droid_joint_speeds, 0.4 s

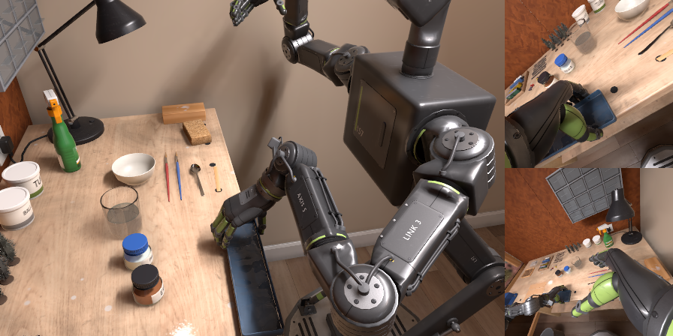R joints 49 76 25 121 114 -96 89, 293 -285 396, 18 84 -52, 96 -26 -9, 96, tips 15 -12 123, 21 106 124, 4 106 125, -13 107 122, -28 104 102. L joints 67 36 -74 131 41 -96 83, 408 70 23, -2 -7 -100, -100 5 1, 69, tips 16 -5 125, 21 -90 125, 4 -90 125, -13 -90 121, -27 -88 109. Torso joints 376. Camera 521 726 651, -17 -81 -57, -98 21 0

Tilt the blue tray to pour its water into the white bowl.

[0.00, 0.01, -0.01, 0.00, 0.00, 0.01, 0.00, 0.00, 0.000, 0.000, 0.000, 0.000, 0.000, 0.000, 0.000, 0.000, 0.000, 0.000, 0.000, 0.000, 0.000, 0.000, 0.000, 0.18, -0.05, 0.06, 0.01, 0.20, -0.13, 0.03, 0.43, 0.000, 0.000, 0.000, 0.000, 0.000, 0.000, 0.000, 0.000, 0.000, 0.000, 0.000, 0.000, 0.000, 0.000, 0.000, -0.001]
